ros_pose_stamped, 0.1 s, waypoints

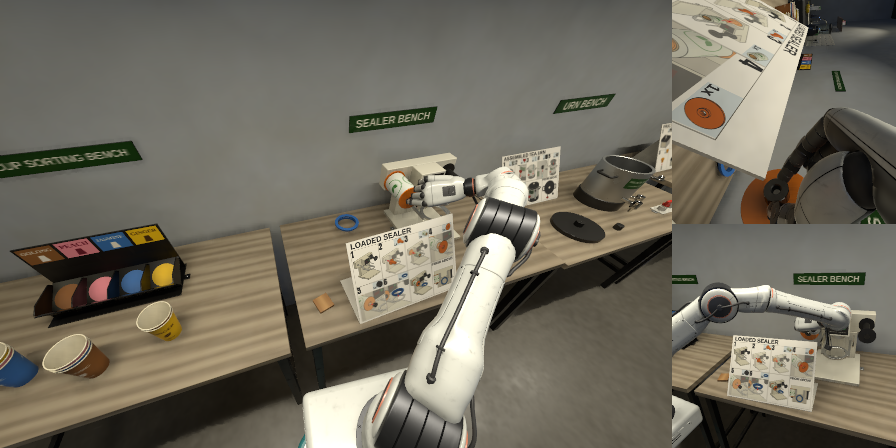R 715 -335 249, 76 16 -62, -12 99 11, 11, tips 18 45 175, 21 91 178, 9 64 89, -15 61 80, -31 60 72. Base. Camera 24 136 829, 72 -15 -67, -21 -98 0
pose: {position: {x: 0.7148, y: -0.3353, z: 0.2488}, orientation: {x: -0.029, y: 0.901, z: 0.078, w: 0.427}}
gripper: {position: 0.0107}
thumb: {thumb_x: 0.0178, thumb_y: 0.0455, thumb_z: 0.1755}
index: {index_x: 0.0214, index_y: 0.0913, index_z: 0.1778}
middle: {middle_x: 0.0095, middle_y: 0.0636, middle_z: 0.0885}
ring: {ring_x: -0.0146, ring_y: 0.0611, ring_z: 0.0795}
little: {little_x: -0.0311, little_y: 0.0595, little_z: 0.0722}
base: {forward: 0.0000, left: 0.0000, turn_left: 0.000}

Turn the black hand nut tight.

pose: {position: {x: 0.7140, y: -0.3331, z: 0.2464}, orientation: {x: 0.006, y: 0.895, z: 0.149, w: 0.420}}
gripper: {position: 0.0000}
thumb: {thumb_x: 0.0291, thumb_y: 0.0806, thumb_z: 0.1620}
index: {index_x: 0.0274, index_y: 0.0560, index_z: 0.1639}
middle: {middle_x: 0.0094, middle_y: 0.0632, middle_z: 0.0888}
ring: {ring_x: -0.0146, ring_y: 0.0609, ring_z: 0.0795}
little: {little_x: -0.0302, little_y: 0.0591, little_z: 0.0726}
base: {forward: 0.0003, left: 0.0002, turn_left: 0.000}
